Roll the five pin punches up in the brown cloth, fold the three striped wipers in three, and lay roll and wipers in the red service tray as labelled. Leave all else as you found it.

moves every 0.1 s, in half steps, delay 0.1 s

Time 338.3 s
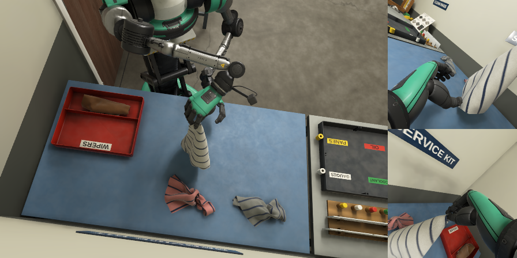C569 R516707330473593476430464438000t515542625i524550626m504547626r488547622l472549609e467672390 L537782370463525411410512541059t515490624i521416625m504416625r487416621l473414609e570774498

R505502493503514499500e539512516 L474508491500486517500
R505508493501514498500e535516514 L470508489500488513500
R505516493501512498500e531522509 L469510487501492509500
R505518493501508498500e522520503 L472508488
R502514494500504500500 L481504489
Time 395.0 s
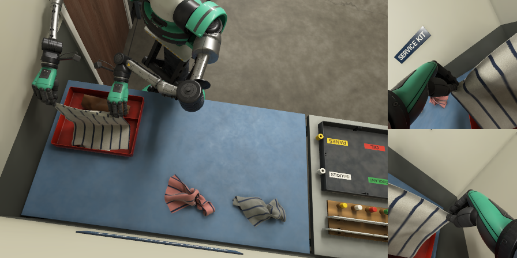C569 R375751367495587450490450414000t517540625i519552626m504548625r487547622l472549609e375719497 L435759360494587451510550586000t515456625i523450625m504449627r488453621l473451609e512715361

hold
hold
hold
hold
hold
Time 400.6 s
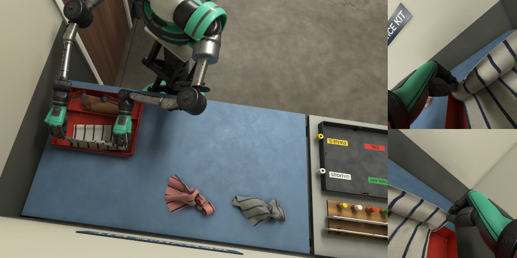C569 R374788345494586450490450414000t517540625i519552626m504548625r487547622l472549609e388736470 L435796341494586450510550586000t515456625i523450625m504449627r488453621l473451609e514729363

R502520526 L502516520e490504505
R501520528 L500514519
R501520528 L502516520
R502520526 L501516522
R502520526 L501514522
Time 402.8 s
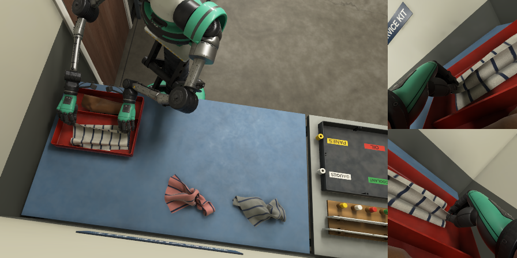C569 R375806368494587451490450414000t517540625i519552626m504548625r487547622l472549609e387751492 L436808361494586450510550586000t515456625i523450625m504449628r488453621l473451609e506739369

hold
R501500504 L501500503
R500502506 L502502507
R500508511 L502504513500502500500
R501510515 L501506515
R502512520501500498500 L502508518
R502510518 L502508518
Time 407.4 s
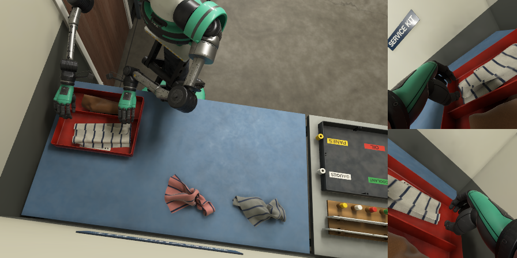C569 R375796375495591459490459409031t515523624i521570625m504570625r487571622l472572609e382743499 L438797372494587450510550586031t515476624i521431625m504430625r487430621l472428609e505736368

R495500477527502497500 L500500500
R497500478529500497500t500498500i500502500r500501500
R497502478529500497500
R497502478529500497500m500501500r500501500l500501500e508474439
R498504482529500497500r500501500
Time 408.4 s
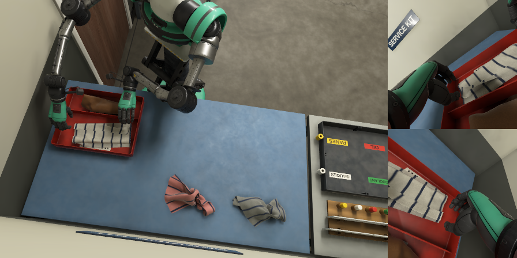C569 R374799366501600508489508401037t515521624i521573625m504573625r487574622l472576609e387732468 L437797372494587450510550586031t515476624i521431625m504430625r487430621l472428609e505737368

R499510491522500497500
R499514496517500500500
R501520498
R500528500504502501500
R499538502
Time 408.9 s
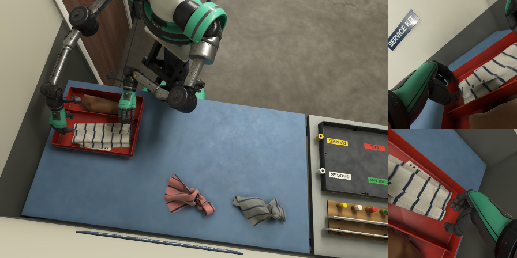C569 R374803365503597525489526404039t515520624i521574625m504574625r487575622l472577609e400731453 L438797372494587450510550586031t515476624i521431625m504430625r487430621l472428609e505737368

R500540500500500500500
R499530497
R501518498
R500510500
hold
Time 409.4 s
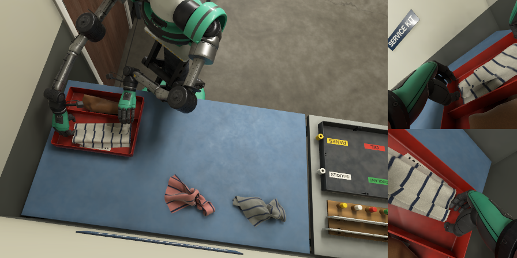C569 R374810365503597526489526404039t515520624i521574625m504574625r487575622l472577609e405733449 L438797372494587450510550586031t515476624i521431625m504430625r487430621l472428609e505737368

hold
hold
R501500504
R503500510
R501500515
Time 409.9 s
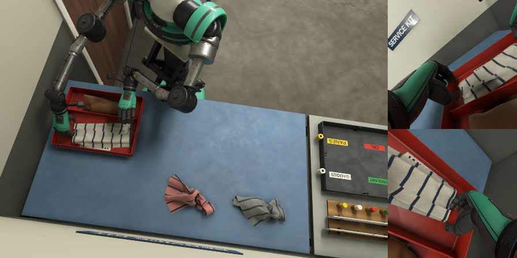C569 R374811365503597526489526404039t515520624i521574625m504574625r487575622l472577609e405733450 L438797372494587450510550586031t515476624i521431625m504430625r487430621l472428609e505737368

R501500515
R502500513
R504500512
R504498512
R504498512
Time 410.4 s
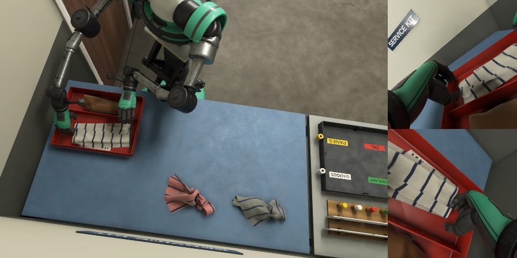C569 R374811369503597526489526404040t515520624i521574625m504574625r487575622l472577609e397735458 L438797372494587450510550586031t515476624i521431625m504430625r487430621l472428609e505737368

R504496514
R504494512
R504494512
R505494510e486490516
R504492512
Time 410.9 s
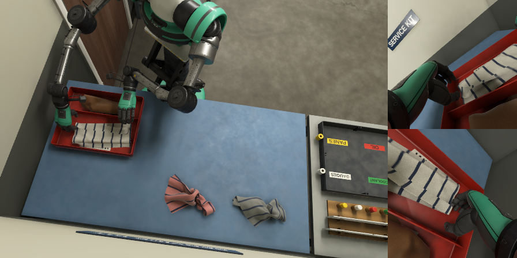C569 R375810372503597526489526404040t515520624i521574625m504574625r487575622l472577609e393735462 L438797372494587450510550586031t515476624i521431625m504430625r487430621l472428609e505737368

R502490511
R503492510
R503492510
R503492510
R503492510
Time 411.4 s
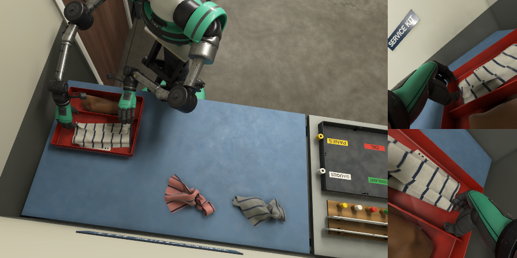C569 R376808374503597526489526404040t515520624i521574625m504574625r487575622l472577609e390733465 L438797372494587450510550586031t515476624i521431625m504430625r487430621l472428609e505737368

R500494506
R501496503
hold
hold
R502500501502500501500t500499500m500501500r500501500 L505494498503500499500
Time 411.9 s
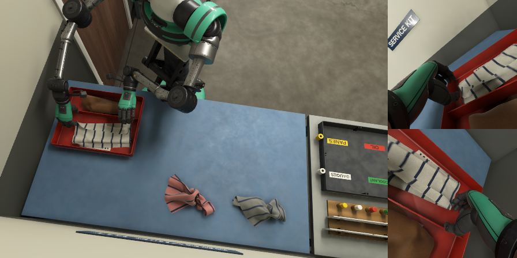C569 R376807376503597526489526404040t515520624i521574625m504574625r487575622l472577609e388733467 L438797372494587450510550586031t515476624i521431625m504430625r487430621l472428609e505737368

R505500504504500499500t500497500i500502500m500503500r500503500l501503500 L508488494
R511498506507500498500 L517480489506500500500
R514496507511500498500t500497500i500503500m500503500r500503500l500503500 L525474483509502499500e533474480
R518496504513500498500t500497500i500503500m500503500r500502500l500502500 L529470478509502499500e540468478
R520498503513500498500r500502500l500502500 L529472476509500499500
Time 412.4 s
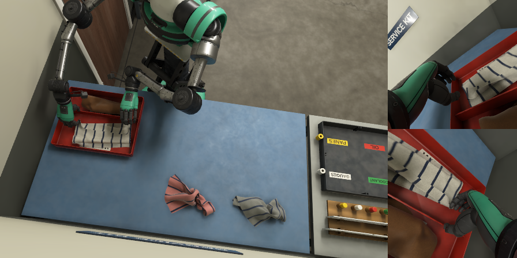C569 R379807377504594533489533406047t515516624i521578625m504578625r487578622l472580610e390732465 L442792369495589456511545589031t515476624i521431625m504430625r487430621l472428609e512732364

R521498501509500499500 L530474475509500499500
R523500500 L533478473511500498500
R524500498 L533478471511500498500
R529500497 L531478471509500499500
R530500498 L532480469509500499500
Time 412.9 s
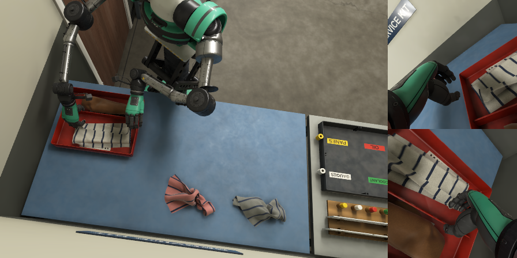C569 R384807377504593537489537408049t514515624i521579625m504579625r487579622l473582610e391732463 L450787362496593463511537592031t515476624i521431625m504430625r487430621l472428609e523727361

R533500497 L533482467509500499500e553472493
R533502497 L533484467511500500500
R535500495 L533486467511500498500
R535500495 L533486467511500498500
R535500495 L535488468509500499500
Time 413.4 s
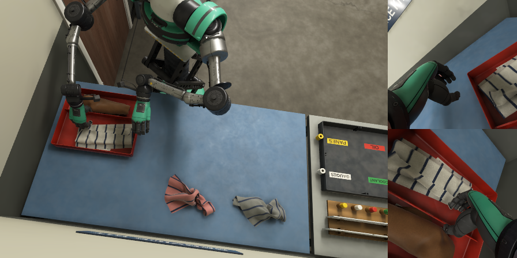C569 R393807376504593537489537408049t514515624i521579625m504579625r487579622l473582610e391732463 L458783354497596472512528595031t515476624i521431625m504430625r487430621l472428609e538721360

R534500495 L535490468509500499500
R535498495 L535492468511500500500
R535498495 L535492466511500498500
R537500496 L535492466511500498500
R538500494 L533492465511500500500
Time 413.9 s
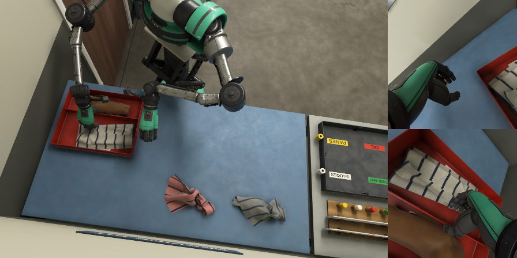C569 R402807375504593537489537408049t514515624i521579625m504579625r487579622l473582610e392733462 L467781346498598481512519597031t515476624i521431625m504430625r487430621l472428609e552717363

R538500494e507494486 L533494467511500500500
R538498494 L533494467509500499500
R536498494 L531496471509500499500
R527498495 L525498477507500498500
R516500497 L516498484504500499500
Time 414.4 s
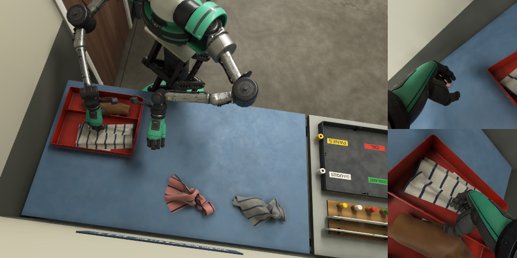C569 R412807374504593537489537408049t514515624i521579625m504579625r487579622l473582610e395732459 L476780338499600491512509599031t515476624i521431625m504430625r487430621l472428609e564715367

R507500498
R502500501 L503498499
hold
hold
hold
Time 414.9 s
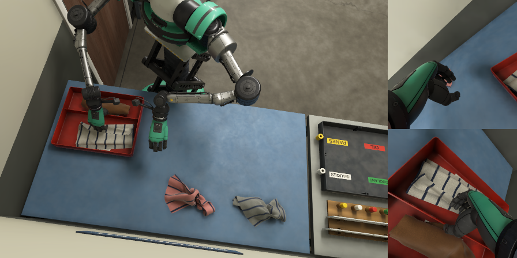C569 R413807374504593537489537408049t514515624i521579625m504579625r487579622l473582610e395732459 L477779337499600491512509599031t515476624i521431625m504430625r487430621l472428609e565714368

R500492500m500499500
R497482501498500499500t501502500i500498500m500498500r500498500l500499500
R492470499494500500500t501505500m500499500l500498500
R487464500491500501500t500502500m500498500l500499500
R479468499489500502500t500502500m500499500r500498500l500497500
R475476500489500502500t500508499i500496500m500497500r500497500l500497500
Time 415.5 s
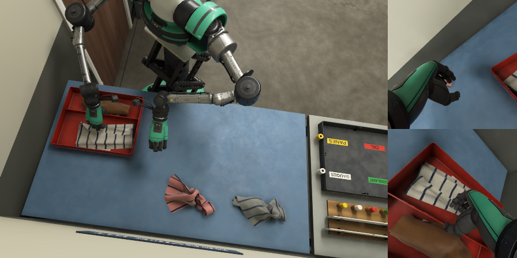C569 R412802373504594533489533406044t515518624i521577625m504578625r487578622l473580610e392730461 L477779337499600491512509599031t515476624i521431625m504430625r487430621l472428609e565714368

R466484499489500500500t500500501i500500501m500500501
R458486498491500501500t500505500i500497500m500498500r500498500l500498500
R451490500491500501500t500498500m500498500l500499500
R449490499489500500500t500503499r500498500l500498500
R449494499489500500500t500508498i500495499m500497499
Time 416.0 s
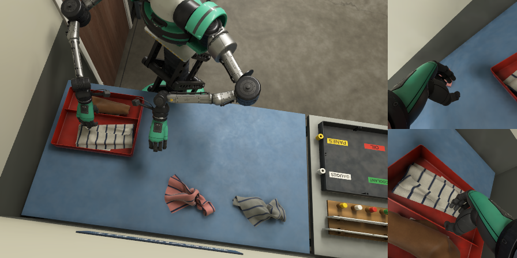C569 R401797372503597523489524403037t515522624i521574625m504574625r487574622l473577610e387729468 L477779337499600491512509599031t515476624i521431625m504430625r487430621l472428609e565714368

R449494499489500502500t500499500i500501500m500499500r500497500l500497500
R451498500490500503500t500502500i500499500m500498500r500498500 L500500500
R453500501491500501500t500498502i500500501r500498500l500499500
R457500502489500500500t500501500i499500500m500499500l500499500
R459502503489500500500t501507499i500496500m500498500r500499500l500498500e490498518
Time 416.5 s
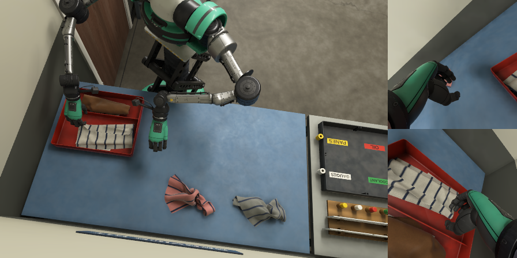C569 R390796372502599515489515402032t515525624i521572625m504572625r487571622l472574610e385730471 L477779337499600491512509599031t515476624i521431625m504430625r487430621l472428609e565714368

R470502502491500501500t500501500i500499500m500501500r500499500
R478500501t500505500i500497500m500499500
R491500501t499496501i500499500m500498500
hold
hold
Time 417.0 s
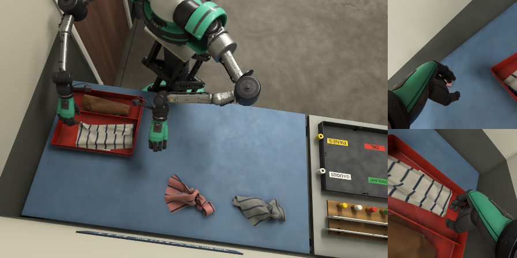C569 R382797372501600509489510401027t515527624i521569625m504570625r487570622l472572610e383730474 L477779337499600491512509599031t515476624i521431625m504430625r487430621l472428609e565715368

hold
R501500498500504500500
R503500499500508500500
R503500497500514500500
R504502495502520501500t500501500r500499500l500499500
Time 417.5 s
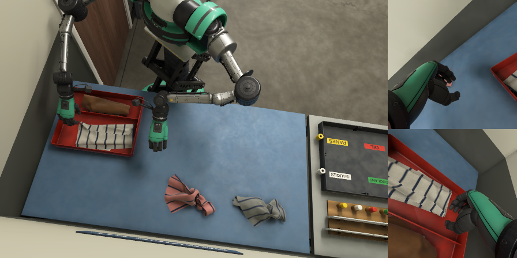C569 R383797372502600509485510402029t515525624i521569625m504569625r487570622l472572610e384730474 L477779337499600491512509599031t515476624i521431625m504430625r487430621l472428609e565715368

R504504495503522499500
R504504495503524499500i500501500
R501506496500526500500i500499500m500499500
R504508495500526500500r500499500
R503512497503524499500t501505499
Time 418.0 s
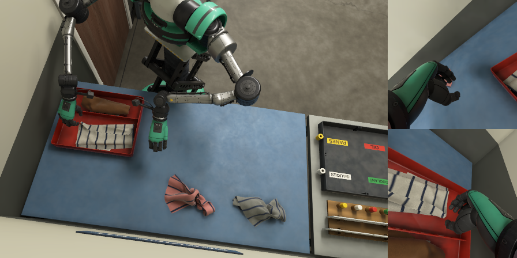C569 R383798370504599510464511407028t515525624i521569625m504569625r487569622l472571610e385730472 L477779337499600491512509599031t515476624i521431625m504430625r487430621l472428609e565715368

R501512496503524499500t500501500m500499500l500499500
R501512498503526499500
R503512499502524501500i500501500m500501500
R500514500502520501500i500499500m500499500
R500516500500514500500r500499500l500499500
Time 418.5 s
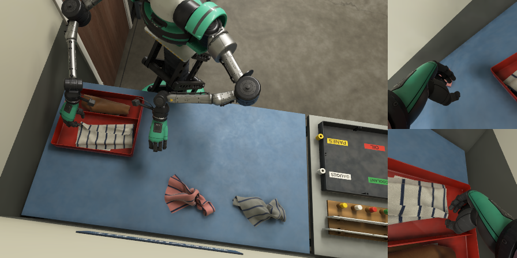C569 R384802370507599511445513417026t515527624i521568625m504568625r487568622l472570610e387732468 L477779337499600491512509599031t515476624i521431625m504430625r487430621l472428609e565715368

R500520500500508500500t500504499m500499500
R500522500t500501500m500499500
R500518500
R500512500t500498500
Rt500499500
